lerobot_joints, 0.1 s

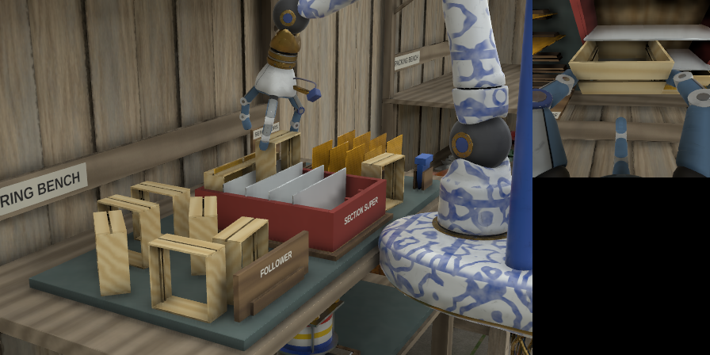R joints 22 6 35 111 -11 50 -42, 494 57 1053, 27 -3 -96, 50 86 11, 105, tips 0 -69 146, 59 34 146, -39 22 147. Torso joints 506. Base. Camera -281 1339 1373, 50 -82 -27, -86 -51 -1
{"j1.pos": 22.4, "j2.pos": 5.5, "j3.pos": 34.6, "j4.pos": 110.5, "j5.pos": -10.8, "j6.pos": 50.3, "j7.pos": -41.6, "grip.pos": 74, "thumb_x.pos": 0.0, "thumb_y.pos": -68.6, "thumb_z.pos": 146.2, "index_x.pos": 59.1, "index_y.pos": 34.4, "index_z.pos": 146.1, "middle_x.pos": -39.3, "middle_y.pos": 22.3, "middle_z.pos": 146.7, "t1.pos": 506.4, "forward.pos": 0.0, "left.pos": 0.0, "turn_left.pos": 0.0}

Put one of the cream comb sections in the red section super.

{"j1.pos": 21.7, "j2.pos": 7.6, "j3.pos": 34.2, "j4.pos": 113.3, "j5.pos": -12.5, "j6.pos": 46.2, "j7.pos": -39.9, "grip.pos": 63, "thumb_x.pos": -1.0, "thumb_y.pos": -57.5, "thumb_z.pos": 147.5, "index_x.pos": 49.2, "index_y.pos": 20.3, "index_z.pos": 147.4, "middle_x.pos": -39.0, "middle_y.pos": 22.1, "middle_z.pos": 146.7, "t1.pos": 506.4, "forward.pos": 0.0, "left.pos": 0.0, "turn_left.pos": 0.0}
